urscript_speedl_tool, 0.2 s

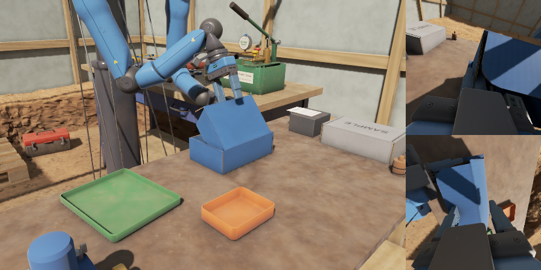R 86 250 982, 27 91 -31, 61 -41 -68, 66. L 158 339 1028, 70 17 -69, -70 -5 -72, 6. Base. Camera 440, 0 36 93, 100 0 0

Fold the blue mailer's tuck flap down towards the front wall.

speedl(in_tool([-0.002, 0.032, 0.095, 0.11, 0.02, 0.02]), a=5) # right
rq_move(75) # right
speedl(in_tool([0.000, 0.000, 0.000, 0.00, 0.00, 0.00]), a=5) # left
rq_move(255) # left
set_base([0.000, 0.000, 0.00])
